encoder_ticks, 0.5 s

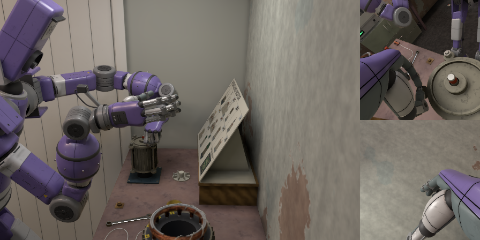R joints 60 -3 15 136 8 -70 80, 545 -237 489, 83 53 17, 52 -85 10, 96, tips 15 -12 123, 21 106 124, 4 106 125, -13 107 122. L joints 116 39 -102 68 133 -85 -98, 518 176 162, 0 0 -100, 53 85 0, 2, tips 18 -34 106, 20 -57 108, 7 -45 63, -11 -42 56. Torso joints 448. Base. Camera 525 -1099 747, 7 93 -35, 100 -8 0
2729,2017,2216,3593,2134,1250,2953,96,15,-12,123,21,106,124,4,106,125,-13,107,122,3372,2491,892,2820,3556,1079,929,2,18,-34,106,20,-57,108,7,-45,63,-11,-42,56,448,0,0,2048

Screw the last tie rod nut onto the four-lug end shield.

2729,2018,2216,3593,2135,1250,2953,96,15,-12,123,21,106,124,4,106,125,-13,107,122,3382,2298,847,2675,3403,775,363,1,19,-40,103,21,-49,104,7,-45,63,-11,-42,56,448,0,0,2048
